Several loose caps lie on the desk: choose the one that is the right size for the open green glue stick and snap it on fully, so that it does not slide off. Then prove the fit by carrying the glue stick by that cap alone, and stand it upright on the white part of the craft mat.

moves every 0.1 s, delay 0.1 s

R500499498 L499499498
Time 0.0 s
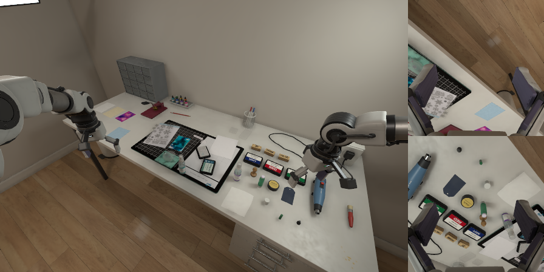C540 R586618331500600500403500476096e635529279 L405618363500600500403500476096e422529293

R496505501503501500500
R490513504507502501500
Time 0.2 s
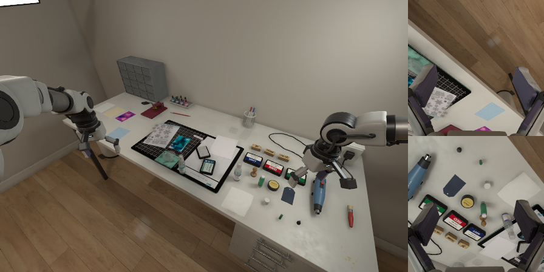C540 R586618331500600500403500477096e635529279 L405618363500600500403500476096e422529293

R484520507510503503500 L500500499
R481524509512503504500
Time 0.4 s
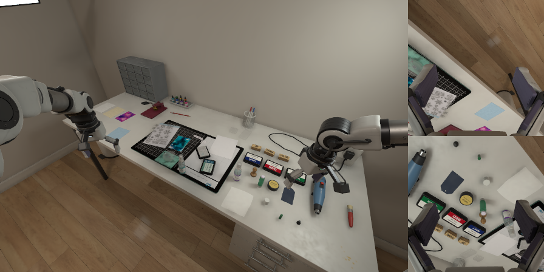C540 R583622332499600506402500478096e634529281 L405618363500600500403500476096e422529293

R481525509513503505500
R480525509513503506500
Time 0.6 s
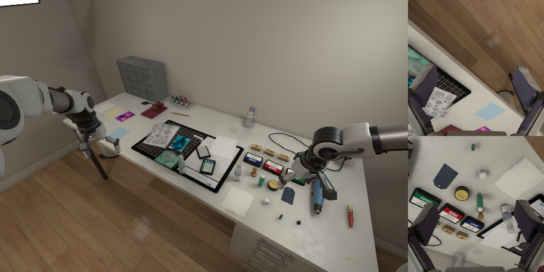C540 R579628335497599515402500481096e632529284 L405618363500600500403500476096e422529293

R480524509511503507500
R481523509510502508500
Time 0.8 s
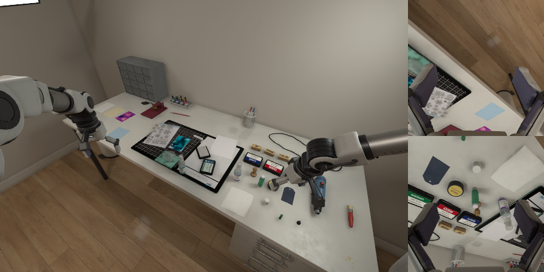C540 R575634337493597524402497483096e629529289 L405618363500600500403500476096e422529293

R481522509508500508500
R482522509507500509500
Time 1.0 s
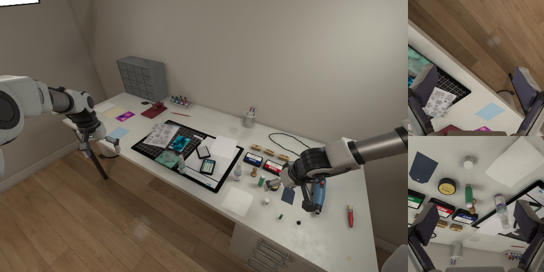C540 R571639339488595530402493484096e626530294 L405618363500600500403500476096e422529293

R483522509505500510500
R484521509503499510500
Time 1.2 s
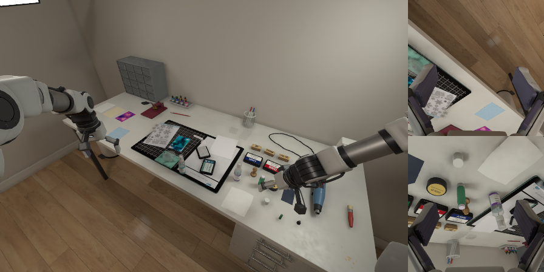C540 R567644342482592534402487483096e622531300 L405618363500600500403500476096e422529293

R485520509501497510500
R486519508500497510500
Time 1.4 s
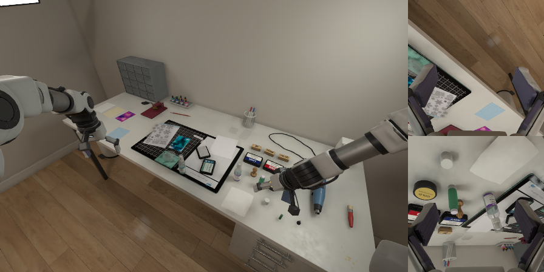C540 R564649344475590535404480482096e618533305 L405618363500600500403500476096e422529293

R489516508497496510500
R493514508494495509500
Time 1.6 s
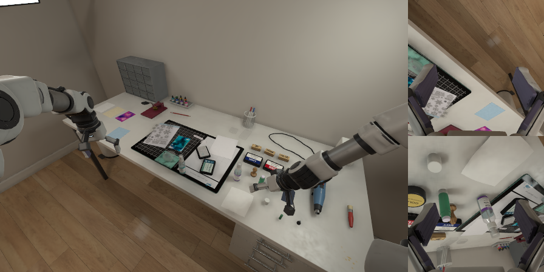C540 R561653346468589533406473480096e615536310 L405618363500600500403500476096e422529293

R499510507490496505500
R505505506486496500500
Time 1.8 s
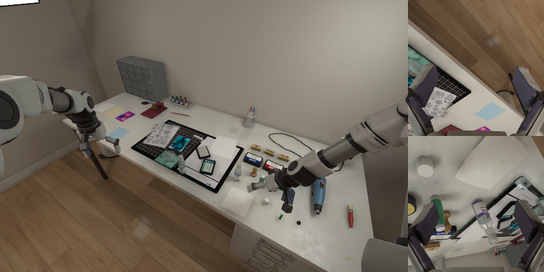C540 R560656348462588526408467478096e612538313 L405618363500600500403500476096e422529293

R507500504485496497500
R510499500487497492500
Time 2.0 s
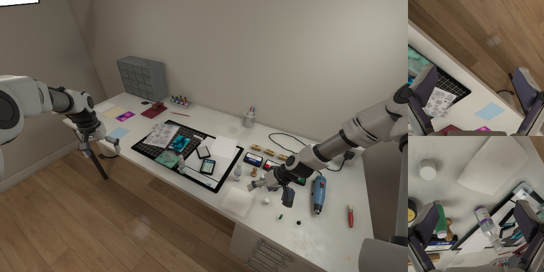C540 R561658350462591515409465480096e608538316 L405618363500600500403500476096e422529293

R514500496491497487500
R516500494494497484500 L499499498
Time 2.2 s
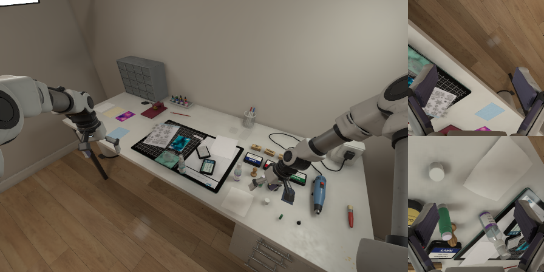C540 R563658350468595506407470480096e604536317 L405618363500600500403500476096e422529293

R516500494496497483500
R515500493498498484500
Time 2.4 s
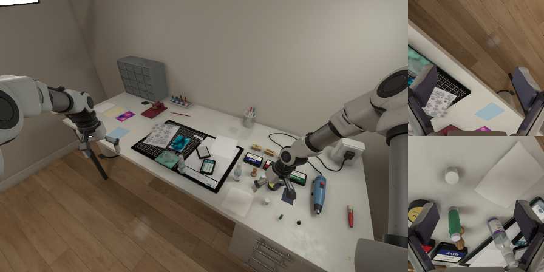C540 R567658349480598501404480479096e601535318 L405618363500600500403500476096e422529293

R512500493499498486500
R509500494500498488500
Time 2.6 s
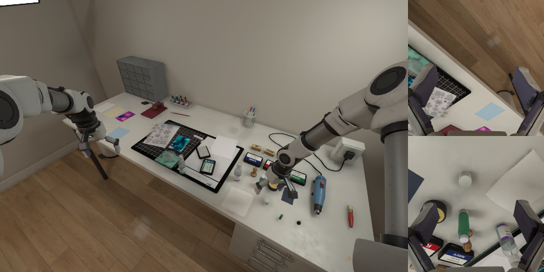C540 R571658348491600500403491478096e597533319 L405618363500600500403500476096e422529293

R506500495500499492500
R502499497
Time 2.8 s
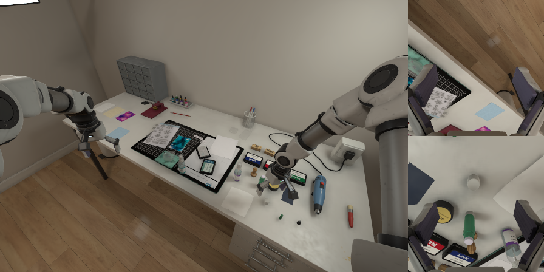C540 R572658347499600500403499477096e594532320 L405618363500600500403500476096e422529293

hold
hold
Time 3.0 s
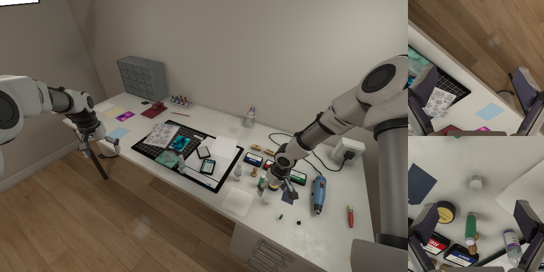C540 R573658347500600500403500477096e593532320 L405618363500600500403500476096e422529293

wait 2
R499499497
R499498496
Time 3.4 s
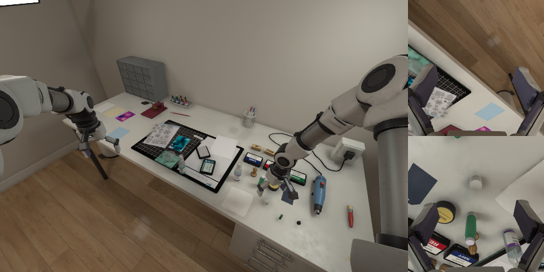C540 R573658347500600500403500477096e593532320 L405618363500600500403500476096e422529293

hold
hold
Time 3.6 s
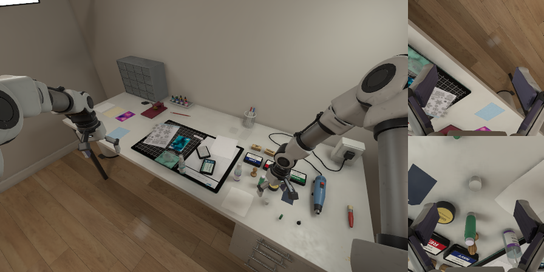C540 R573658346500600500403500477096e593532320 L405618363500600500403500476096e422529293

hold
R500512499501500500460
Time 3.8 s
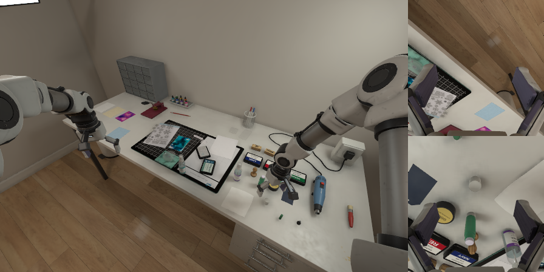C540 R573658346500600500403500477096e593532320 L405618363500600500403500476096e422529293

R501525499501500500460
R501531499500500500460
